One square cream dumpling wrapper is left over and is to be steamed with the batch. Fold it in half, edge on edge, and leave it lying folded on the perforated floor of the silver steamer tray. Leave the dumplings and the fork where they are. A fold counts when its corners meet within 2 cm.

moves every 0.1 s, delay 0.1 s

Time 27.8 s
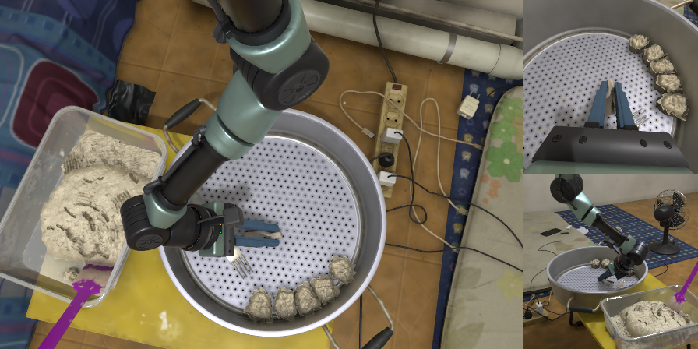C576 R505705275573568501501500400014e502612310

hold
hold
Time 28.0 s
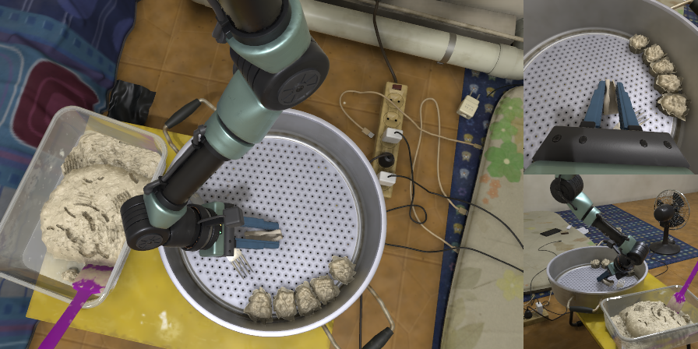C576 R505705275573568501501500400028e502612310

hold
R496501500
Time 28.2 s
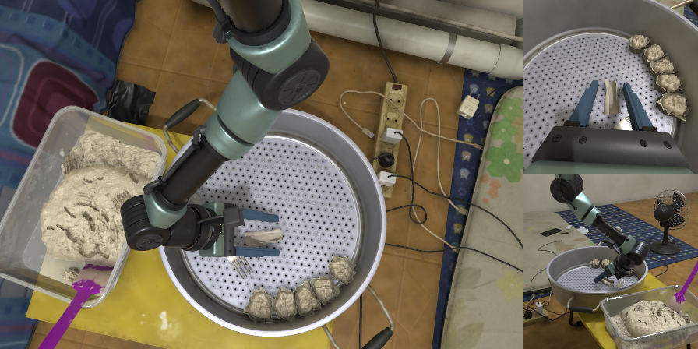C576 R505705275573568501501500400047e502612310

R489502500
R484503500500500502500
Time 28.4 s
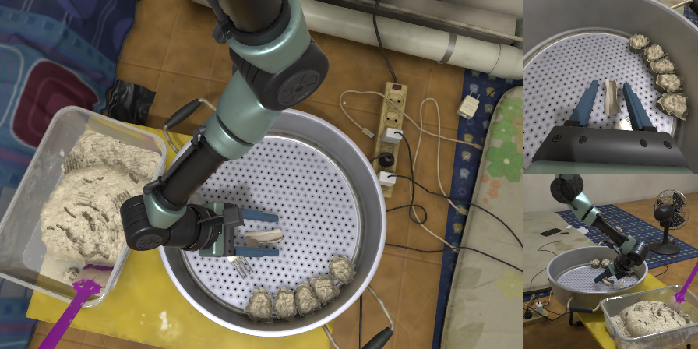C576 R504706275573568501501500400047e502612310

R483504500500500504500
R486504500500500504500
